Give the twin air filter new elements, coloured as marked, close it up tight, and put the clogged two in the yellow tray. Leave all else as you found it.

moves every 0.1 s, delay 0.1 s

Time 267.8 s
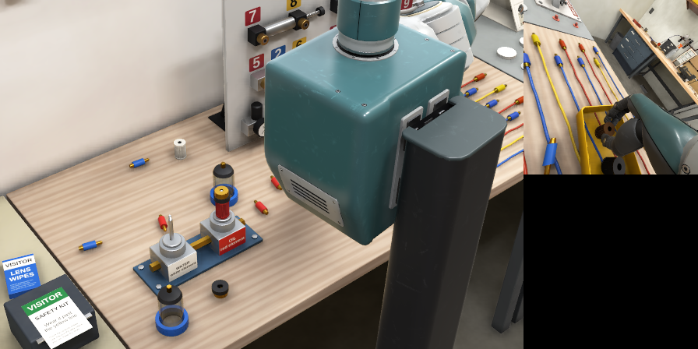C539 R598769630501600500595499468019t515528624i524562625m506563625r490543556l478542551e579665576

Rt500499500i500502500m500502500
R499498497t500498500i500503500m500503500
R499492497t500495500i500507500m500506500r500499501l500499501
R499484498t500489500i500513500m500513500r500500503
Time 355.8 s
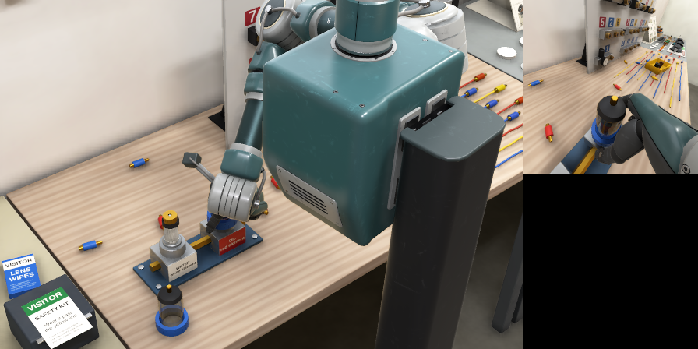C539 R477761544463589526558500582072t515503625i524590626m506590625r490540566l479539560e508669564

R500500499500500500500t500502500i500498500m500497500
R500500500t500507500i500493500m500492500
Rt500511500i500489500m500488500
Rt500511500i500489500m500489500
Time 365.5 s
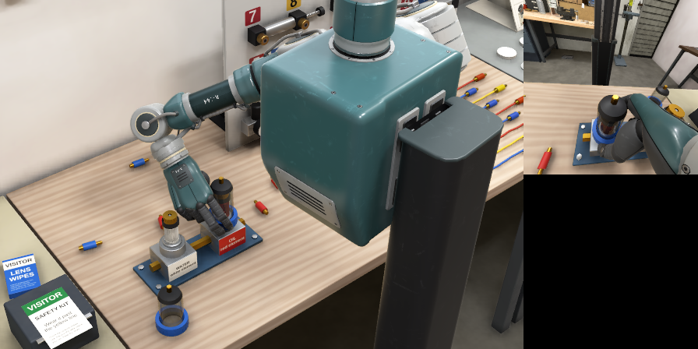C539 R475762544545589507516499401051t514513624i524579625m506579625r490543556l478542551e517686561

R501499502501515500500
Rt510525496i498486498m499483496
hold
R500500500500504500500t511525496i497486498
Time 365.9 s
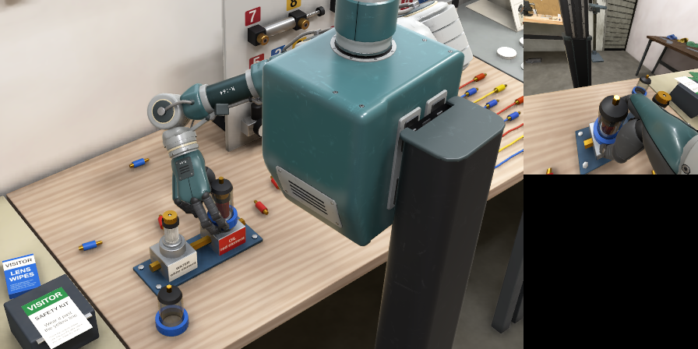C539 R475761544546589498495500400051t511513624i525579626m506580626r490543556l478542551e524687564

R500500501500516500500
R500500502500527500500
R501499502500522500500t511525496
R500500501500511500500
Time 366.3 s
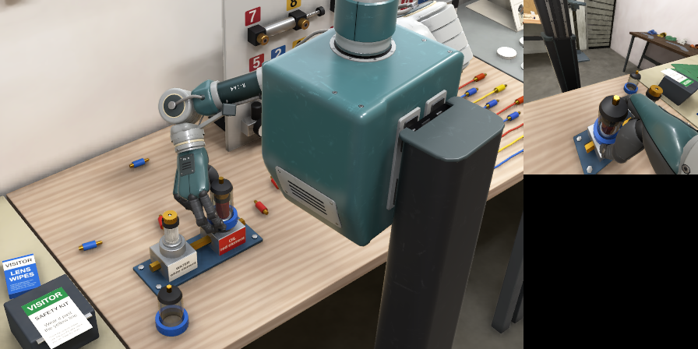C539 R475761545544589488473500404051t510514624i525579626m507581626r490543556l478542551e530688566

Rt516524496m499482495
R499500500
Rt513518498i497490498m499486496
Rt504506500i499497500m499495499
Rt500499500i500501500m499500500
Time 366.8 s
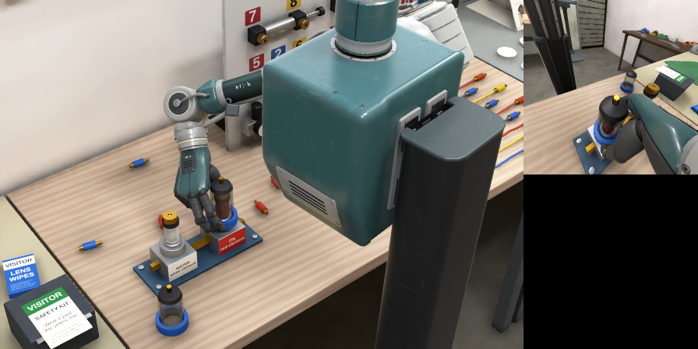C539 R475761545544589487471500404051t509514624i525579626m507581626r490543556l478542551e532688566

R499500500500503501500t500499500i500501500m499501500
Rt501498500i500502500m499501500
Rt501498500i499502500m500502500
R499498499t502494500i499506499m500505499r500499501l500499501
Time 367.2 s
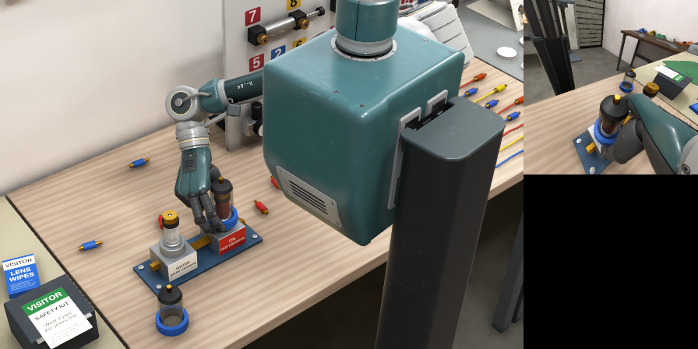C539 R476762545543589486469500405056t508512624i526582626m507584627r490543556l478542551e532688567

R500491499t504490500i498511499m500509499r500498504l500500503
R500481499t505492501m500506499l500499504
R500465499i499504500r500499507l501498506
R500452497500499500500t503499500
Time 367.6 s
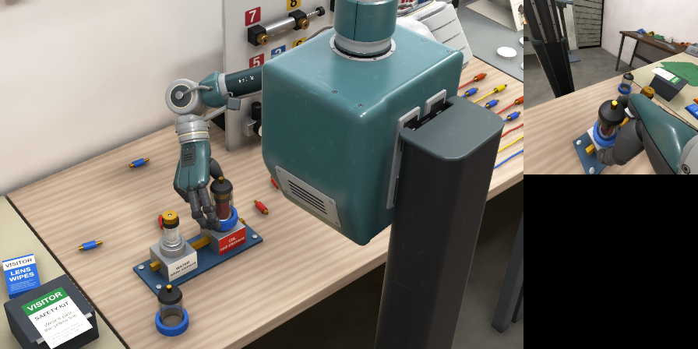C539 R475756545543589486468500405074t512503624i524592625m507591626r490541560l478541554e534687568

R498443492500495501500t502500500r500500504l500499502
R495443483501489503500r500500502l500500502
R487458463501475507500r500500502
R481478445501462510500
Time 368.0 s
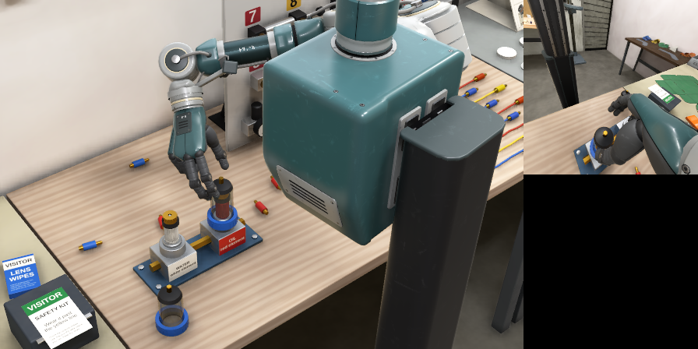C539 R474734541541591491479500402073t515503624i524591625m507591625r490541565l478540558e536678573

R478494436499454513500l501499501
R479500439496451514500
R482505443494451513500
R484509447492452512500
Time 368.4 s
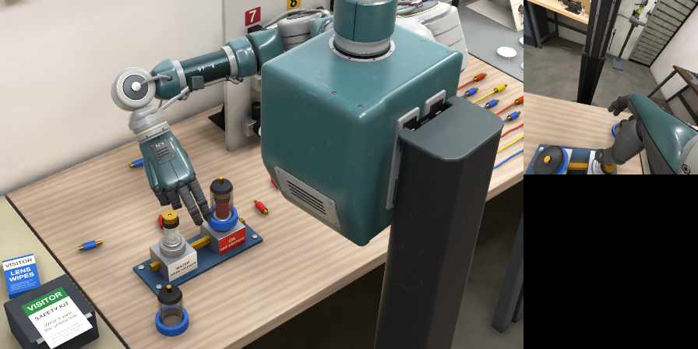C539 R464732517522597510543500410073t515503624i524591625m507591625r490540566l479539560e516678566

R485515451491456510500e455497465
R485519456491461507500e461495466
R487523465492468505500e470503466
R490526473493474504500e482513469
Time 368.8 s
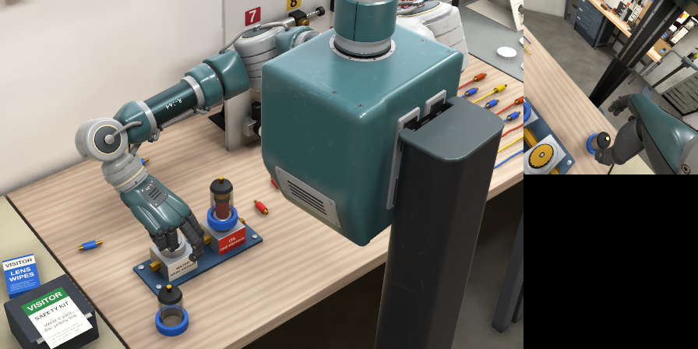C539 R457739498504600506587500450073t515503624i524591625m507591625r490540566l479539560e498678551

R495526484495482503500
R499522493497489502500
R500516498498495501500
R501511499499498500500
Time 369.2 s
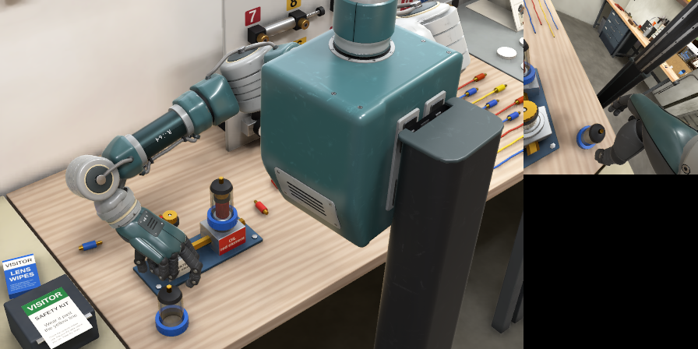C539 R455749492500600500596500471073t515503624i524591625m507591625r490540566l479539560e493682542

hold
hold
hold
R500500500500501500500
hold
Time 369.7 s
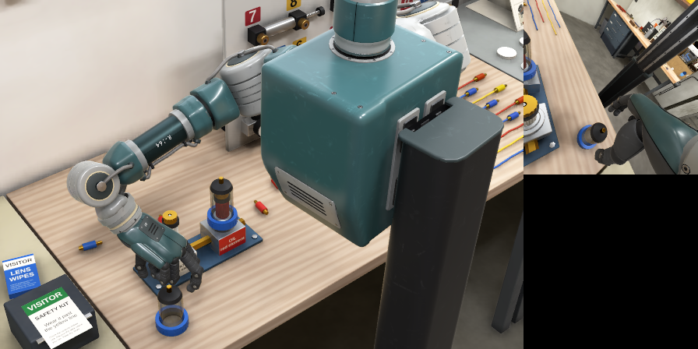C539 R455751492500600500596500472073t515503624i524591625m507591625r490540566l479539560e493683541

hold
hold
R501505498t500506500i500494500m500495500
R501511498t500512500i500489500m500489500
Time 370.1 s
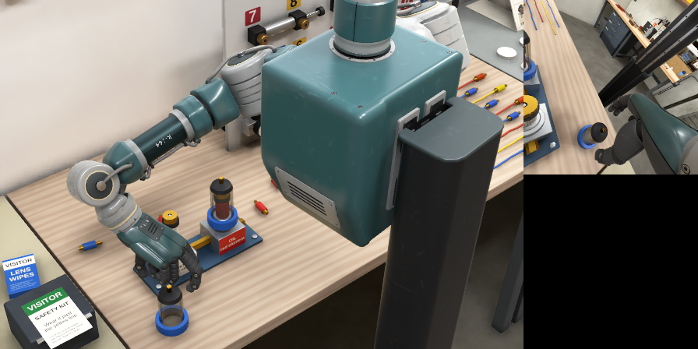C539 R455751492500600500596500472073t515503624i524591625m507591625r490540566l479539560e493683541

R501519498t500513500i500488500m500488500e504513491
R502525498t500512500i500488500m500488500e507519488
R502526498t500510500i500488500m500488500e506517488
R501522498t500509500i500493500m500494500
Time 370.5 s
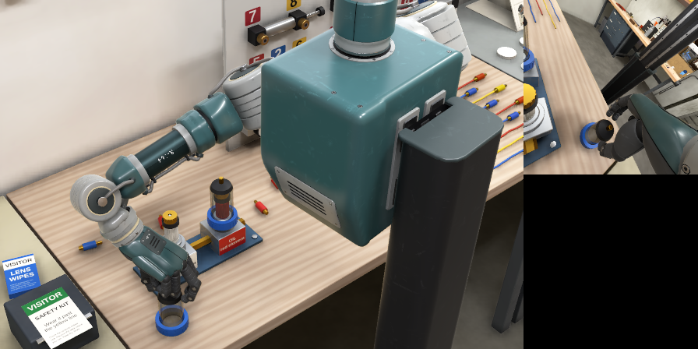C539 R455759492501600500596499472045t515517624i524577625m507577626r490540566l479539560e494688537

R500515499t500497500i500495500m500494500
R501512499t501506499m499496499
Rt502523494i499488497m499488496r500500497l500501498
Rt504540486i498482494m499483493l501500497
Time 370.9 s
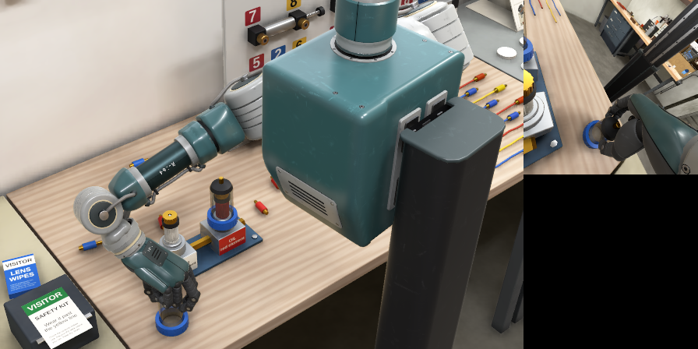C539 R455764492501600500596499472038t515518624i524572625m506571625r490540566l479539560e495691535

R500503500t505543484i497480494m499481493r500500497
Rt505543483i497478494m500480493r500500497l501500497
Rm500480493r500500497
Rt504539485i498479494m500481493l500500498
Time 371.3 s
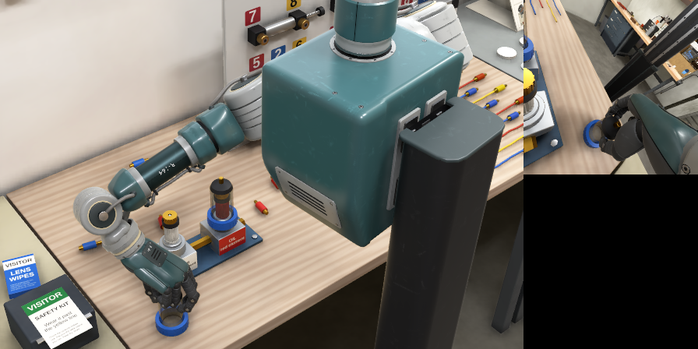C539 R455764492500600500596500472035t515521624i524571625m506571624r490540562l479539556e495691534

Rt503535488i497481495m499483495r500500497l500500498
Rt502531491i497483496m500485496l500500498
R501503500t502527492i498485496m500487496r500501497l500501498
Rt502524494i498486497m500488497l500501498
R501502500t502521495i499488497m500490497r500501498
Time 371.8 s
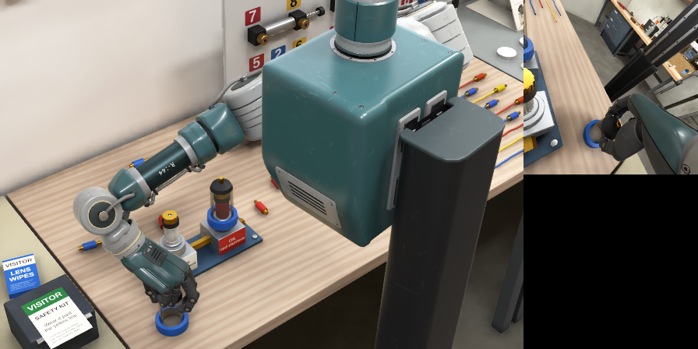C539 R455764492500600500596499472036t515520624i524571625m506571625r490541558l479540553e495691534

R501497500t501520495r500501498l500501499
R501489499501499501500l500501499
R501473500500492500500t502524494i498488497m500489497r500501499
R501459501500483500500t503528492i498486496m500488496r499502499l500501499
R500448507500471500500t503529492i497485496m500487496
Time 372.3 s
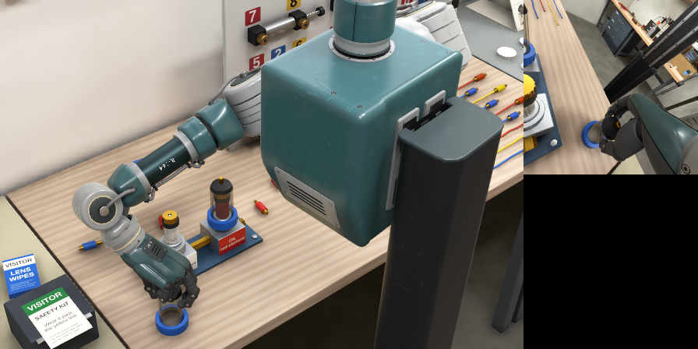C539 R455760492500600500597500476036t514520624i524571625m506571625r490542556l478541551e494689536

R500443513500461500500
R499444521500455500500t503529492m500486496
R498449528501454500500
R498457535501454499500e494451521
